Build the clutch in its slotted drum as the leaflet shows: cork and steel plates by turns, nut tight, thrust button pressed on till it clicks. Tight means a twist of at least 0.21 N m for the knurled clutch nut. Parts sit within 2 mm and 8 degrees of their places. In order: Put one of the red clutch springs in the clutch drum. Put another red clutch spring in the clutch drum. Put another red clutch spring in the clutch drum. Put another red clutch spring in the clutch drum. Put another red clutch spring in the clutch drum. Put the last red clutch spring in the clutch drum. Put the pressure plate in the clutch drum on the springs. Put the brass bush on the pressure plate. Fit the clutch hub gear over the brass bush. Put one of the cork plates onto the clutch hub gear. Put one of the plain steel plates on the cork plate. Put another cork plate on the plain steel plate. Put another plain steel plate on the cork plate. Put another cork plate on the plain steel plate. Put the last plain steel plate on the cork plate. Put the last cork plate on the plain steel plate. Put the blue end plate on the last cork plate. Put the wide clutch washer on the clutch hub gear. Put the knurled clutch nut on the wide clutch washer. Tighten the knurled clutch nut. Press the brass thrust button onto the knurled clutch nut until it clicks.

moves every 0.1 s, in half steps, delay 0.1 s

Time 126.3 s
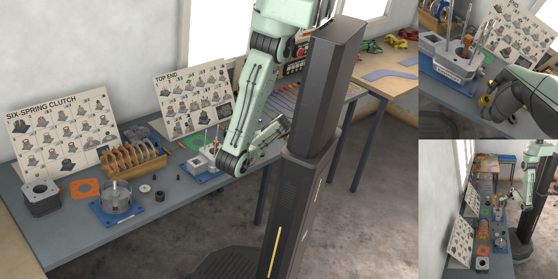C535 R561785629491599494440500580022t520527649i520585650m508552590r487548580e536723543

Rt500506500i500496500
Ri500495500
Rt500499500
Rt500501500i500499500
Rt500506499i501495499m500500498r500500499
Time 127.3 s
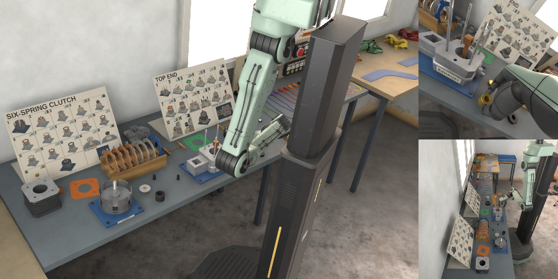C535 R561785629491599494440500580013t519534649i521579650m508552584r487548575e536723543

Rm500500496r500500497
Rt502513497m500500496r500501497
R500496500
R500476500m500500496r500501497
R498454502
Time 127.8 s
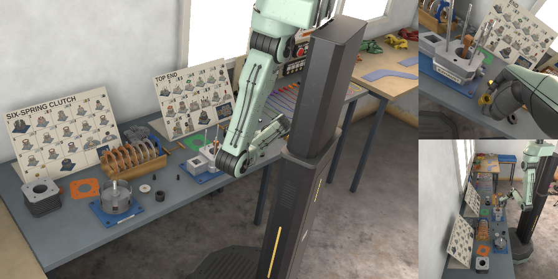C535 R561784629491599494440500580013t519534649i520579650m508552579r487549571e536723543

R491440515
R482436532m500502499r500501498
R472450552
R461466569
R454472578r500501499
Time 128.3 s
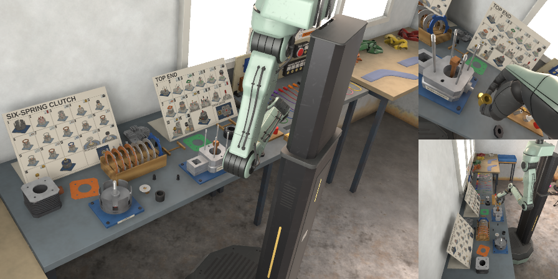C535 R556769638492599494440500580014t519534649i520579650m508554576r487550568e542724544

R448472580
R440470573500500500500
R430468558
R421468537500500500500
R411468517498500500500
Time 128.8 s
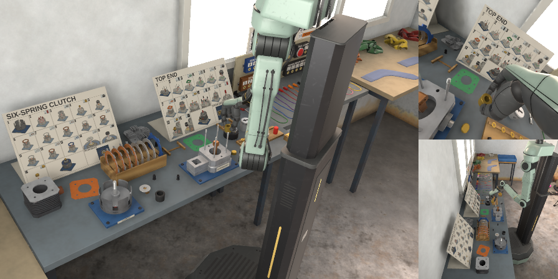C535 R536760657494599492440503580014t519534649i520579650m508554576r487551567e557729559

R404470502498500500500
R405472488498500500500
R408476475498500500500
R413480465498498500500
R416482457498498498500
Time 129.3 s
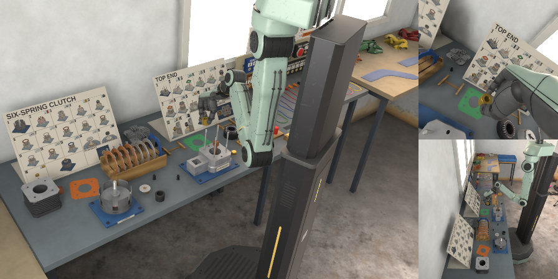C535 R511753653496599489439506579014t519534649i520579650m508554576r487551567e561729563

R422486450
R425488444498500498500
R429488440
R431490439
R433490435500498498500
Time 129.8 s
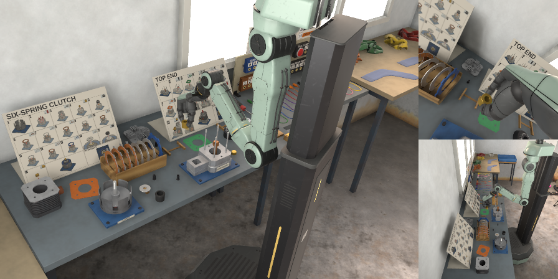C535 R490750637498599489440508579014t519534649i520579650m508554576r487551567e564729565

R434490431
R438490427
R442490424
R446490422
R449492418500498502500
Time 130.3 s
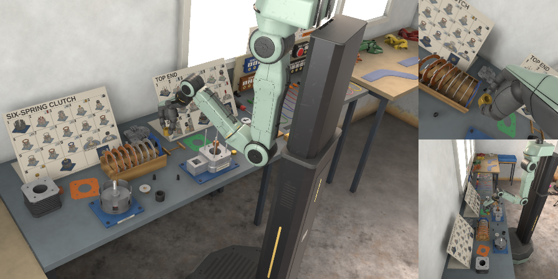C535 R474747619500599489439508579014t519534649i520579650m508554576r487551567e563729568

R451492416500498504500
R453492414
R453492412500500504500
R453492410
R450490408500498502500
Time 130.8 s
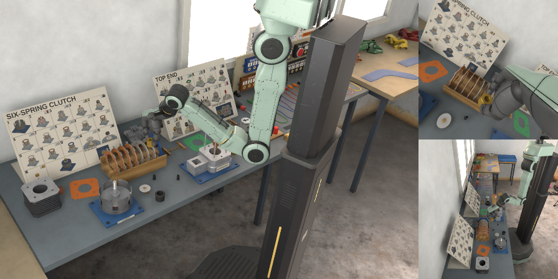C535 R459745592497600491439505579014t519534649i520579650m508554576r487551567e558729572

R450490406500498504500
R450492406
R450492406498498502500
R450490408500498502500
R448490408500500504500
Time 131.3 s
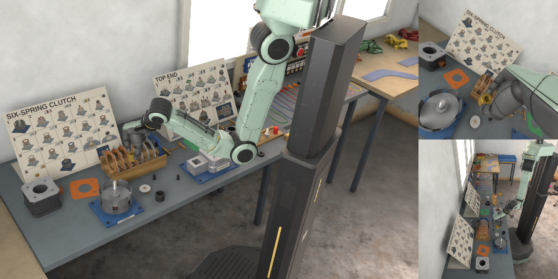C535 R446743568494600493438502579014t519534649i520579650m508554576r487551567e546729569

R451492410500500504500
R460506425
R471524444
R486536471
R496538494
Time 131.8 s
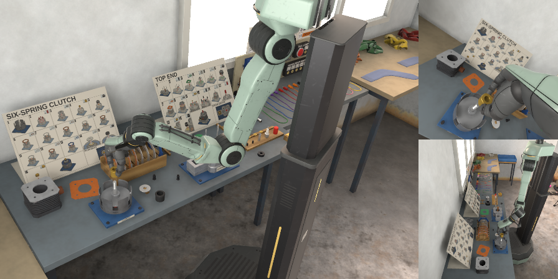C535 R435747547493600494438500579014t519534649i520579650m508554576r487551567e533726561

R500524504
hold
hold
Rt503513497
R500502500
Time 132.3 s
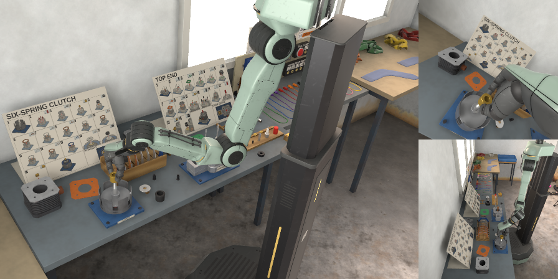C535 R435750548493600493438501578014t520534649i520579650m508554576r487551567e535726562

R502510500500500502500
R502522502
R500534502
R500542500
R500546500
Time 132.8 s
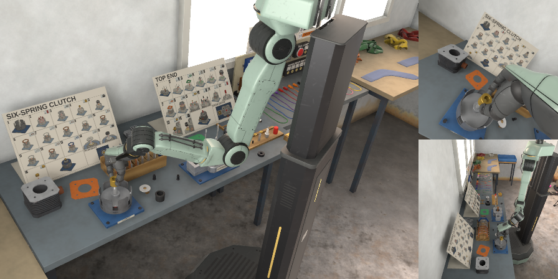C535 R435758548492599494438500578014t521534649i520579650m508554576r487551567e537727563

R500544500
R500532500
R500518500498500502500
R502508500
hold
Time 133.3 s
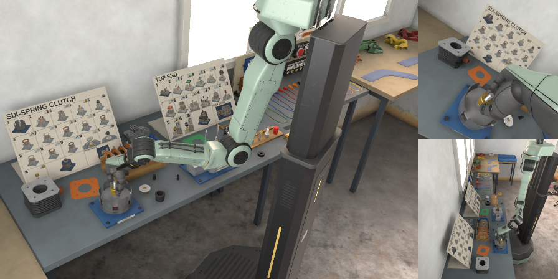C535 R435765548491599493438500579014t521534649i520579650m508554576r487551567e539727564

R500500500
hold
Rt501510498i501491498
Rt500503499i500497499
Rt500499500i500501500
hold
Rt500499500i500501500
Ri500501500
Rt500497500i499503500
Rt500496500i499503500
Ri500502500
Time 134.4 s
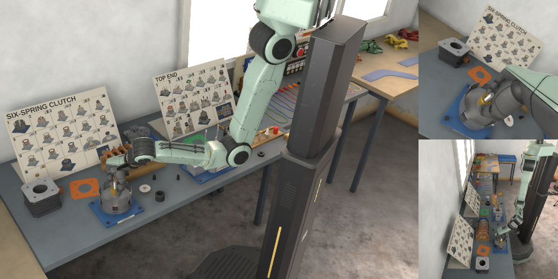C535 R435765548491599493438500578019t520531649i520583650m508554576r487551567e540727564

Rm500499506r500498505
R500496500m500500507r500497508
R500478500m500500507r500497508
R500456500t500499500i500502500m499500507r500499507
R500440500t499495500i499505500m500498505r500500505
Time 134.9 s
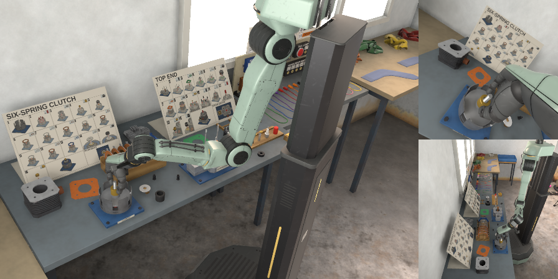C535 R435760548491599493438500578022t520528649i520585650m508553584r487548576e539727563

R500430500t499492500i499508500m500499505
R500420504t500489500i500510500
R505420512500498498500t500489500i500511500r500500501
R517444537500494500500t500488500i500511500
R529476566500490500500t500488500i500511500
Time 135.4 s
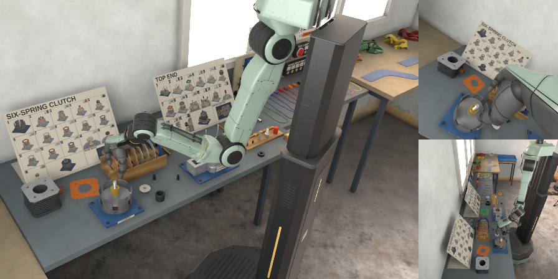C535 R437741552491599492436500577043t519514649i519599650m508552589r487548579e535726563

R539500587500486500500t500490500i500510500
R542510595498486502500i500506500
R544516597498486502500
R544516595500486502500
R541514589500486502500
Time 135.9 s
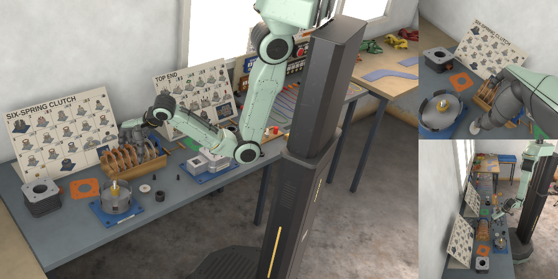C535 R447743575491599490427501568057t519504649i519608650m508552589r487548580e549729570

R541514585500488502500
R541512581500490502500
R542512577500490502500
R542512573500488502500
R544512569500488502500
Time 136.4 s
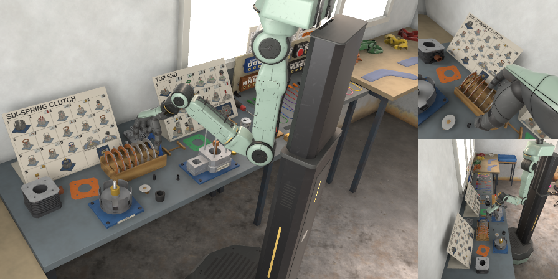C535 R459746597491599487419500559057t519504649i519608650m508552589r487548580e564729570

R543512565500490502500
R545512565500490500500
R547512564500490500500
R549512564500490500500
R551512562500490500500
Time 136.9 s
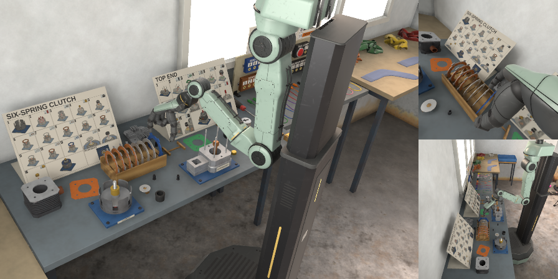C535 R472749616491598485413499549057t519504649i519608650m508552589r487548580e567729565

R551512562500490500500
R553512564500490500500
R558512566500488500500
R562512567500488498500
R568514571502486498500
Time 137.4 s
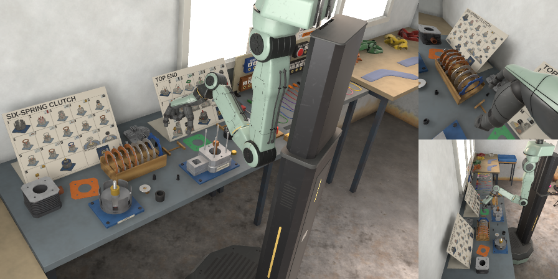C535 R489753635491598483408498539057t519504649i519608650m508552589r487548580e560729567

R574516570502486498500
R578514570504486498500
R580514568506486498500
R582514566506486498500
R583514561508486497500
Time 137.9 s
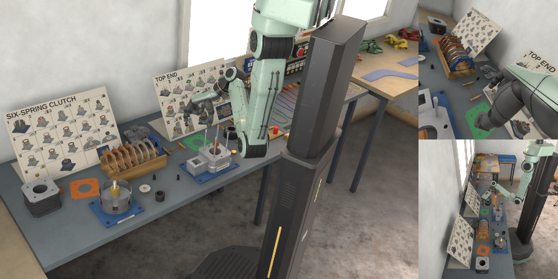C535 R509757653492599485404496527057t519504649i519608650m508552589r487548580e557729576

R585514559508486497500
R587514559508486497500
R587514559508486497500
R585514559508488497500
R583516557506488498500
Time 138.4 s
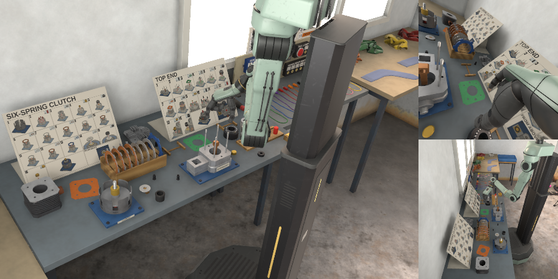C535 R535761671493599493401494512057t519504649i519608650m508552589r487548580e561727594

R575520554502488496500
R549534538488492495500
R522548522473496494500
R507550511475498494500
R500542506486500495500
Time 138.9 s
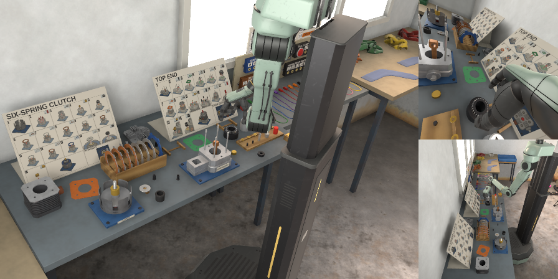C535 R547771680496598479400497506057t519504649i519608650m508552589r487548580e565721611

R498524500494500498500
R500508498
R500500500
hold
hold
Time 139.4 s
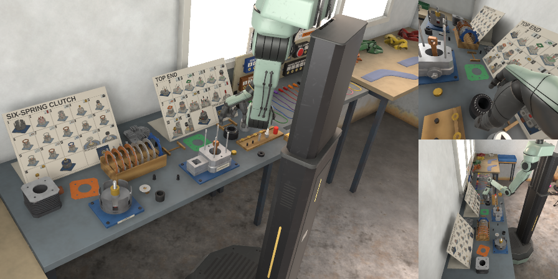C535 R547775680496597476400498506057t519504649i519608650m508552589r487548580e565720613

hold
R500514498t500502500i500498500
R500528498t500503500i500497500
R500534500t501511500i501490500m500500498r500500498
R500534500t500501500i500499500m499500500r500501500
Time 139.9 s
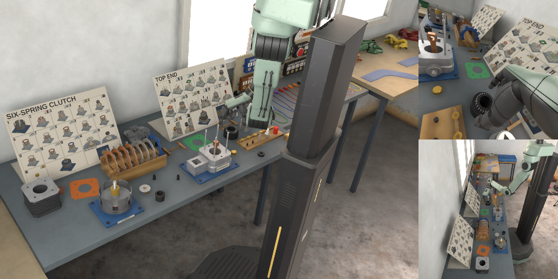C535 R547780680497597476400498506052t520507649i520604650m508552589r487548579e565720613

R500530500m500500501r500500501
R500524500r500500501
R500512500
hold
hold
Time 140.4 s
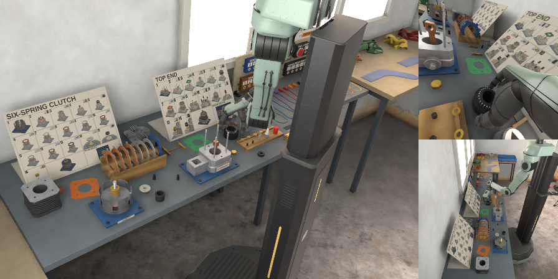C535 R547785680497597476400498506053t519506649i519606650m508552590r487548580e565720613

Rt500503500i500497500
Rt500505500i500496500
Ri500496500
Rt500504500i500496500
Rt500504500i500495500
hold
Rt500504500i500495500m500500499
Rt501516499i502483499m500500497r500500497
Rt502528496i503472496m500499496r500500496
Rt502532495i503468495m500500496
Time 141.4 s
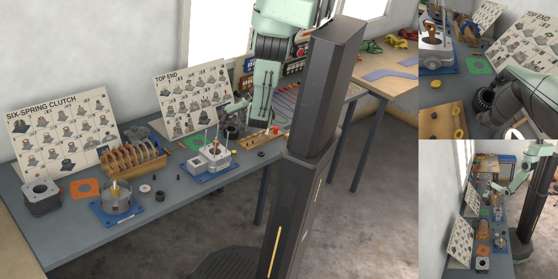C535 R547785680497597476400498506043t519513649i519599650m508552588r487548578e565720613

R500500498t503534494i504467494m500500496r500500496
Ri504466494m500500496
Rm500500496r500500497
Rm500500496r500501497
hold
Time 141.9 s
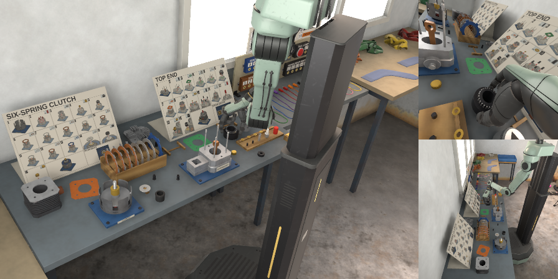C535 R547785680497597476400498506042t519514649i519598650m508552582r487549573e565720613

R500488500m500500496r500501497
R500466500
R494440496m500501497r500501497
R487418487
R469422468500502500500
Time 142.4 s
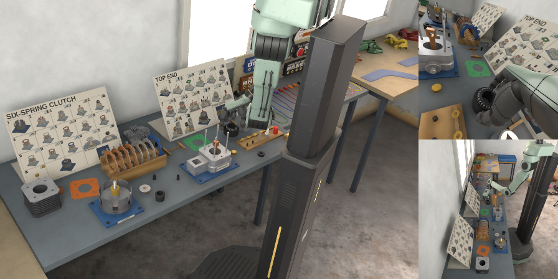C535 R546777679497597476400498506042t519514649i519598650m508553577r487550569e564721610

R446444448498504500500i504467493m500501499r500501499
R430460433498506500500
R428462430498506500500
R428462430498504502500
R428462432498504502500
